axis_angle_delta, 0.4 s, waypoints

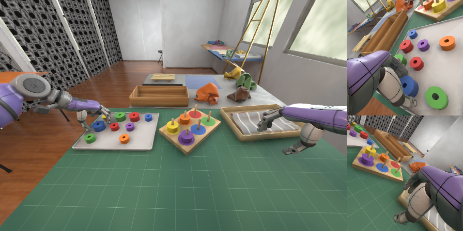R 433 -274 122, 16 7 -98, 92 36 18, 60, tips 15 9 125, 21 84 125, 4 84 125, -13 85 122. L 594 324 30, 0 0 -100, -69 72 0, 60, tips 15 -9 125, 23 -84 126, 7 -84 125, -10 -40 66. Base. Head 0 37. Camera 219 0 361, 80 0 -60, 0 -100 0

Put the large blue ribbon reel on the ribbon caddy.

right position: 0.0 0.0 0.0; thumb: 0.0 0.0 0.0; index: 0.0 0.0 0.0; middle: 0.0 0.0 0.0; ring: 0.0 0.0 0.0
left position: 0.0 0.0 -0.5; gripper: 5.8; thumb: 0.0 -0.2 0.0; index: 0.0 0.2 0.0; middle: 0.0 0.3 0.0; ring: 0.0 0.0 0.0
base: 0.0 0.0 0.0
head: 0.1 0.0
